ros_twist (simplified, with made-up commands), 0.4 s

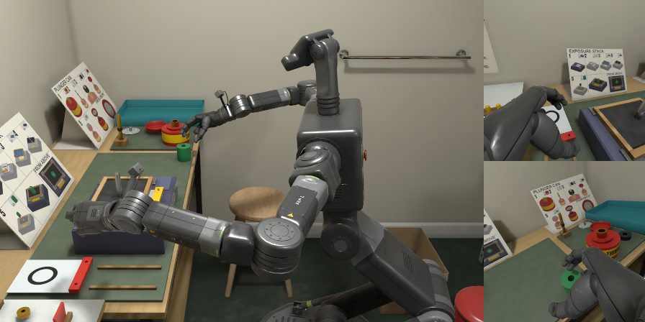R 557 -287 119, 47 62 -63, 80 -60 0, 70, tips 15 5 125, 24 89 125, 6 89 126, -10 40 66, -21 39 60. L 561 421 189, 30 -63 -72, -95 -22 -20, 70, tips 15 -4 124, 24 -89 125, 6 -89 125, -10 -41 66, -21 -39 60. Base. Camera 1 1318 831, 19 -88 -44, -98 -22 0

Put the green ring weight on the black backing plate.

right_twist: {linear: {x: -0.032, y: -0.140, z: -0.035}, angular: {x: 0.02, y: -0.01, z: -0.37}}
right_gripper: {position: 0.070}
right_thumb: {thumb_x: 0.000, thumb_y: 0.000, thumb_z: 0.000}
right_index: {index_x: 0.000, index_y: 0.000, index_z: 0.000}
right_middle: {middle_x: 0.000, middle_y: 0.000, middle_z: 0.000}
right_ring: {ring_x: 0.000, ring_y: 0.000, ring_z: 0.000}
right_little: {little_x: 0.000, little_y: 0.000, little_z: 0.000}
left_twist: {linear: {x: -0.001, y: -0.001, z: 0.001}, angular: {x: 0.00, y: 0.00, z: 0.00}}
left_gripper: {position: 0.069}
left_thumb: {thumb_x: 0.000, thumb_y: 0.000, thumb_z: 0.000}
left_index: {index_x: 0.000, index_y: 0.000, index_z: 0.000}
left_middle: {middle_x: 0.000, middle_y: 0.000, middle_z: 0.000}
left_ring: {ring_x: 0.000, ring_y: 0.000, ring_z: 0.000}
left_little: {little_x: 0.000, little_y: 0.000, little_z: 0.000}
cmd_vel: {linear: {x: 0.000, y: 0.000}, angular: {z: 0.000}}
